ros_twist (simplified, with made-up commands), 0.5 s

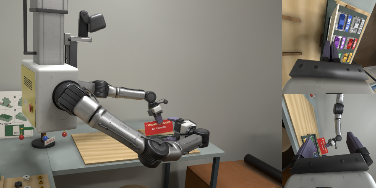R 554 -217 992, -34 94 0, 0 0 100, 94. L 765 165 893, 33 -28 -90, -18 -96 23, 2. Base. Camera -391 -1392 1493, 53 82 -22, 85 -53 7

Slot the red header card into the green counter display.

right_twist: {linear: {x: 0.000, y: 0.000, z: 0.000}, angular: {x: 0.00, y: 0.00, z: 0.00}}
right_gripper: {position: 0.094}
left_twist: {linear: {x: -0.002, y: 0.002, z: -0.015}, angular: {x: 0.02, y: 0.07, z: -0.02}}
left_gripper: {position: 0.000}
cmd_vel: {linear: {x: 0.000, y: 0.000}, angular: {z: 0.000}}
